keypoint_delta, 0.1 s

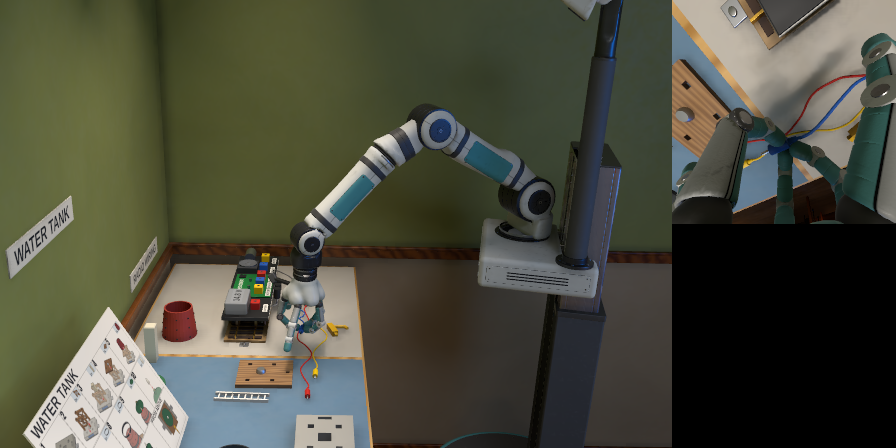R -66 843 1593, -5 100 2, 100 4 6, 10, tips 0 -11 131, 109 -35 131, 9 11 130, -6 11 132, -111 -36 130. Base. Camera 902, 1 33 94, 100 -3 0

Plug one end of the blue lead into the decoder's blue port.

R526479462487495523466497529t500506496i502499498m498498498r504492494l499500499
